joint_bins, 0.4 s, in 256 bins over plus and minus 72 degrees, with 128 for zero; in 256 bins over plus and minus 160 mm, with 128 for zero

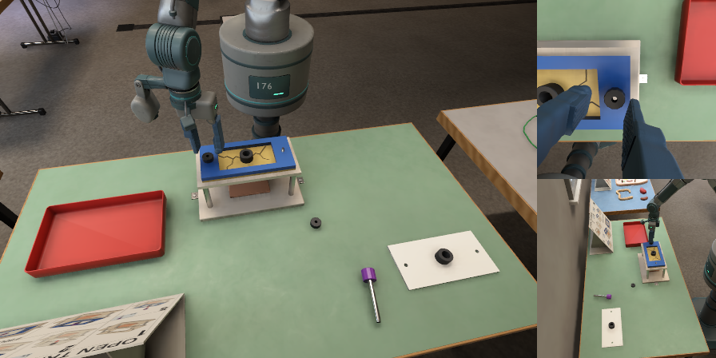R joints 22 38 104 0 38 168, 537 -207 192, 1 0 -100, -18 -98 0, 42. Torso joints 251. Base. Camera 1069 -74 695, -64 5 -77, 7 100 1

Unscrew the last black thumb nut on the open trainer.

128 132 128 128 124 130 120 128 128 128 128
